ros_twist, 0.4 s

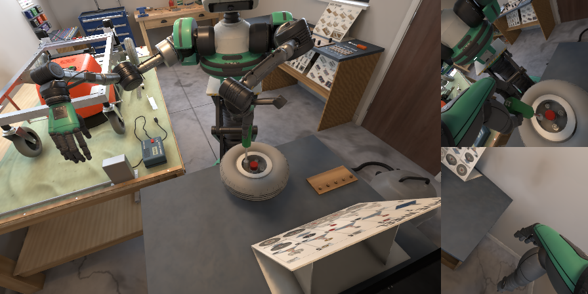R 584 -436 281, 0 0 -100, 89 46 0, 95, tips 15 -8 124, 21 102 126, 4 102 125, -12 103 122, -27 100 104. L 488 60 256, 0 -1 -100, 99 -13 0, 23, tips 14 -29 124, 24 -68 125, 6 -65 125, -10 -43 56, -22 -41 51. Base. Camera 1016 50 690, -72 -11 -69, -8 99 -7

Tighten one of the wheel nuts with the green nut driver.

right_twist: {linear: {x: 0.000, y: 0.000, z: 0.000}, angular: {x: 0.00, y: 0.00, z: 0.00}}
right_gripper: {position: 0.095}
right_thumb: {thumb_x: 0.000, thumb_y: 0.000, thumb_z: 0.000}
right_index: {index_x: 0.000, index_y: 0.000, index_z: 0.000}
right_middle: {middle_x: 0.000, middle_y: 0.000, middle_z: 0.000}
right_ring: {ring_x: 0.000, ring_y: 0.000, ring_z: 0.000}
right_little: {little_x: 0.000, little_y: 0.000, little_z: 0.000}
left_twist: {linear: {x: 0.000, y: 0.002, z: 0.001}, angular: {x: 0.00, y: 0.00, z: -0.22}}
left_gripper: {position: 0.008}
left_thumb: {thumb_x: 0.000, thumb_y: 0.000, thumb_z: 0.000}
left_index: {index_x: 0.000, index_y: 0.000, index_z: 0.000}
left_middle: {middle_x: 0.000, middle_y: 0.000, middle_z: 0.000}
left_ring: {ring_x: 0.000, ring_y: 0.000, ring_z: 0.000}
left_little: {little_x: 0.000, little_y: 0.000, little_z: 0.000}
cmd_vel: {linear: {x: 0.000, y: 0.000}, angular: {z: 0.000}}
